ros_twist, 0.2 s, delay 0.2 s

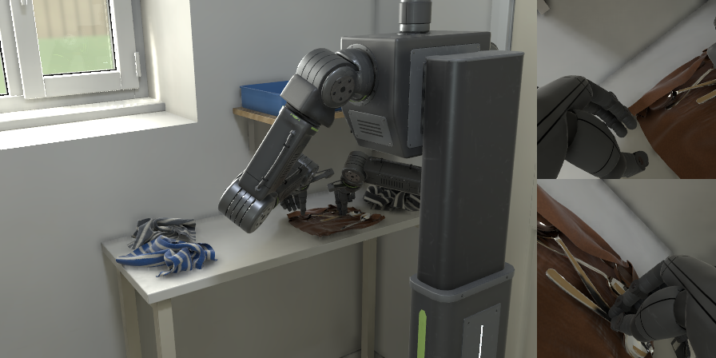R 451 -142 822, 4 -14 -99, 95 -29 8, 0, tips 13 37 104, 20 43 105, 5 43 105, -8 34 51, -18 34 47. L 436 28 872, 10 -23 -97, -98 16 -14, 23, tips 12 -21 104, 18 -57 105, 4 -58 105, -11 -58 102, -24 -59 92. Base. Camera -828 902 1420, 82 -50 -29, -53 -85 -3

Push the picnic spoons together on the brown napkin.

right_twist: {linear: {x: -0.011, y: -0.022, z: 0.027}, angular: {x: 0.15, y: -0.09, z: 0.10}}
right_gripper: {position: 0.000}
right_thumb: {thumb_x: -0.004, thumb_y: -0.016, thumb_z: 0.004}
right_index: {index_x: 0.001, index_y: 0.008, index_z: 0.000}
right_middle: {middle_x: 0.003, middle_y: 0.006, middle_z: 0.001}
right_ring: {ring_x: 0.000, ring_y: 0.000, ring_z: 0.005}
right_little: {little_x: 0.000, little_y: 0.000, little_z: 0.000}
left_twist: {linear: {x: 0.000, y: 0.000, z: 0.000}, angular: {x: 0.00, y: 0.00, z: 0.00}}
left_gripper: {position: 0.023}
left_thumb: {thumb_x: 0.000, thumb_y: 0.000, thumb_z: 0.000}
left_index: {index_x: 0.000, index_y: 0.000, index_z: 0.000}
left_middle: {middle_x: 0.000, middle_y: 0.000, middle_z: 0.000}
left_ring: {ring_x: 0.000, ring_y: 0.000, ring_z: 0.000}
left_little: {little_x: 0.000, little_y: 0.000, little_z: 0.000}
cmd_vel: {linear: {x: 0.000, y: 0.000}, angular: {z: 0.00}}
